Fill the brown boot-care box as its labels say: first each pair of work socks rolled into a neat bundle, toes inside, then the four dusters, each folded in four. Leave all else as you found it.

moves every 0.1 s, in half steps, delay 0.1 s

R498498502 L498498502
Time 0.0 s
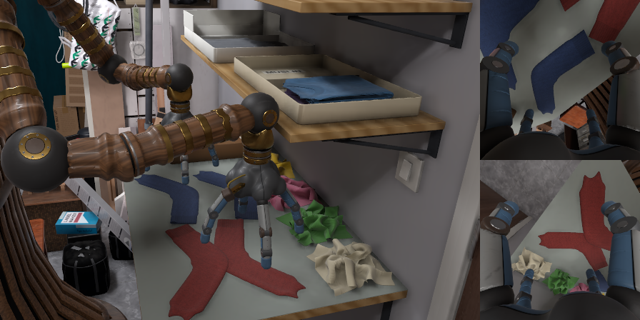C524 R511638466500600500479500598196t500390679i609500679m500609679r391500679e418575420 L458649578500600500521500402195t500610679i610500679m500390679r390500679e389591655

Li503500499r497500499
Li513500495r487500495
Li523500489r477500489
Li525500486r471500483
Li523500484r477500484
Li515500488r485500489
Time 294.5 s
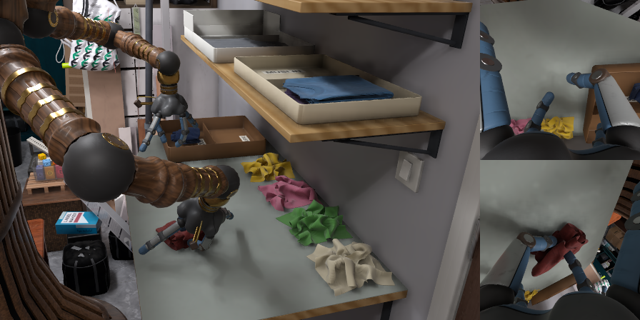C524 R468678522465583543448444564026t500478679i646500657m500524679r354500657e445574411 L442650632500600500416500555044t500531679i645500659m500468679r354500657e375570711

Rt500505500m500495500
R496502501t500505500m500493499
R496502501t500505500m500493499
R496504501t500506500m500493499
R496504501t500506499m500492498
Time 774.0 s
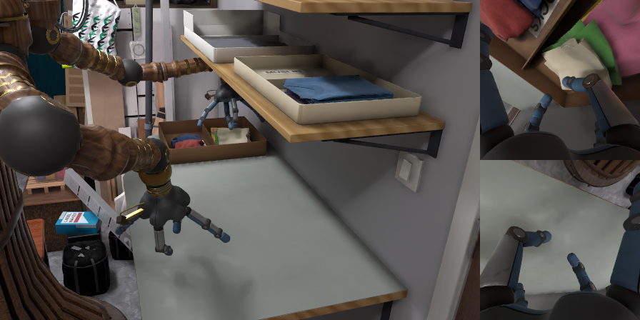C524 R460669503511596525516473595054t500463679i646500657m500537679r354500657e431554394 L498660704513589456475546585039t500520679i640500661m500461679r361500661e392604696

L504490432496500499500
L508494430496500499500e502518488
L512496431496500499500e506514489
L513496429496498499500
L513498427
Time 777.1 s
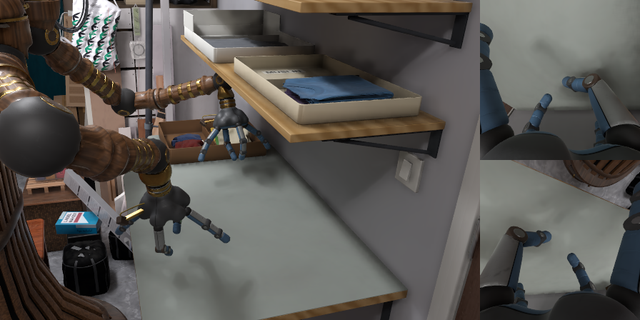C524 R460669502511596525516473595054t500463679i646500657m500537679r354500657e431555394 L503664633519591464457541581039t500520679i640500661m500461679r361500661e391629678

R495484493t500484500m500516500 L472504443508480503500t500522500m500493500
R495484493t500483500m500518500 L468502443508478503500t500520500m500486500
R495484495t500483500m500519500 L464502444508476503500t500519500m500482500
R496486497t500482500m500519500 L462502444510476503500t500519500m500481500r499500499
R498492498t500482500m500519500 L456500445509474505500t500518500m500481500
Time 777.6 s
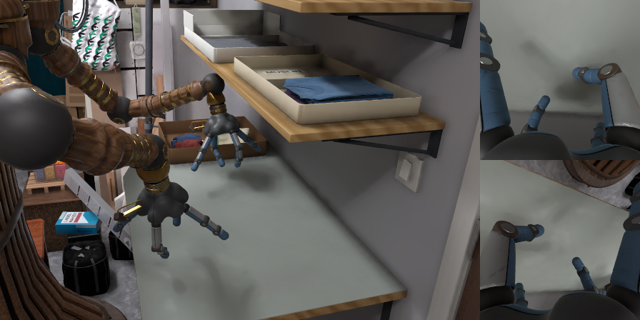C524 R459665501511596525516473595095t500442679i646500657m500557679r354500657e429551393 L495666619523594475440534573080t500550679i646500658m500451679r355500659e388636671

Rt500482500m500519500 L451498450509472505500t500518500m500481500e498518473
Rt500482500m500519500 L444498455509472507500t500518500m500481500e500510486
Rt500482500m500519500 L441498463509472509500t500518500m500481500e507492505
Rt500484499m500519499 L438494468506472511500t500518500m500481500e515476522
Rt500483500m500519499 L438488470504472511500t500518499m500481499e520468529
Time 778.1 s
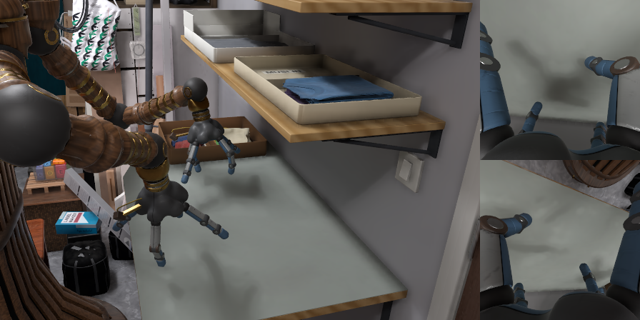C524 R459664500511596525516473595152t500414679i646500657m500585680r354500657e429550392 L481666606522597490421524556137t500579679i646500658m500422679r355500659e387640667

Rt500485500m500518499 L437486472502474512500t500516500m500481500e524464530
R498498502t500488501m500513500 L439484477502476512500t500516500m500481500e528460530
Rt500493500m500507500 L440482481502478510500t500514500m500485500e530456531
Rt500496499 L444482483502480510500e532454529
Rt500498499 L446482486502480510500e534452527
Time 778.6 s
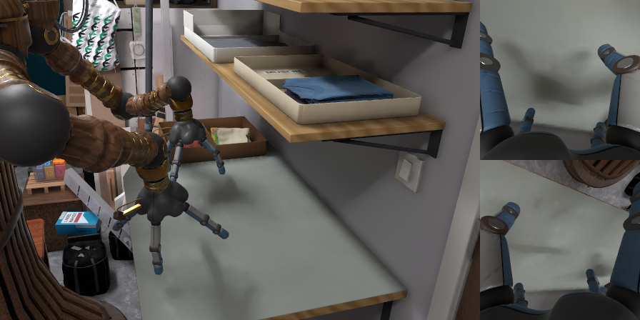C524 R459664501511596525516473595196t500392679i646500657m500610679r354500657e429550393 L464662599515599499407515534193t500606679i646500658m500393679r356500659e392631675

L451484489502482510500e533452525
L471488494501490508500e522468515
Le509486505
L498498502
hold
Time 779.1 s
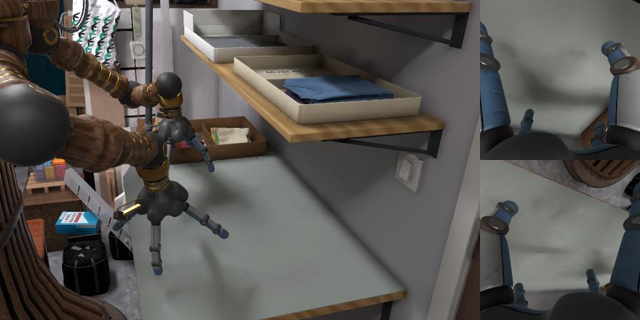C524 R459664501511596525516473595196t500390678i646500657m500610679r354500657e429550393 L454659596509600502403508522195t500610679i646500658m500390679r356500659e398621680

hold
L498500502
hold
hold
hold
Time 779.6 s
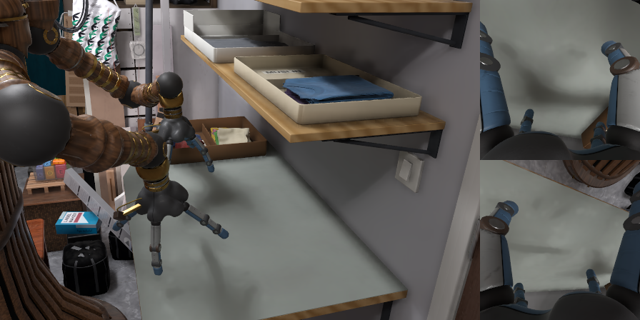C524 R459664501511596525516473595196t500390678i646500657m500610679r354500657e429550393 L454659596508600502403508523195t500610679i646500658m500390679r356500659e398621680

hold
hold
hold
hold
hold
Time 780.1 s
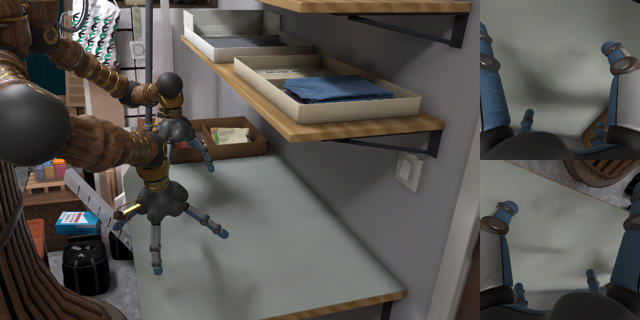C524 R459664501511596525516473595196t500390678i646500657m500610679r354500657e429550393 L454659596508600502403507523195t500610679i646500658m500390679r356500659e398621680

done
